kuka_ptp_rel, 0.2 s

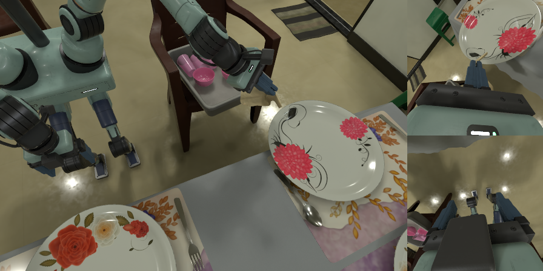R joints -47 37 -22 87 -12 58 34, 362 34 754, 0 0 -100, 0 -100 0, 94. L joints 27 15 4 79 111 -41 37, 416 591 882, 32 69 -65, 51 -70 -49, 2. Torso joints 151. Camera 715 265 1333, -45 21 -87, 38 92 2

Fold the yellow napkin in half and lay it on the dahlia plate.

L: PTP_REL {A1 -3.23, A2 -2.50, A3 1.50, A4 4.40, A5 0.60, A6 -2.50, A7 7.15}
L: GRIP(0.2)
